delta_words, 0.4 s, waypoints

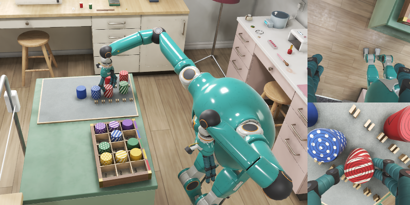R -199 1172 1569, 1 100 1, 60 -1 80, 47, tips 0 -33 145, 12 32 146, -12 32 147. L 236 995 860, 0 100 1, -43 -1 90, 126, tips 0 75 145, 12 -74 147, -12 -74 147. Base. Camera 1242, 4 63 78, 100 -6 0

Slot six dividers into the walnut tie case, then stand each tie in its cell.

R right 1 up 65 near 7 tipaway 0 close 15t500515496i500489498m500488497 L right 0
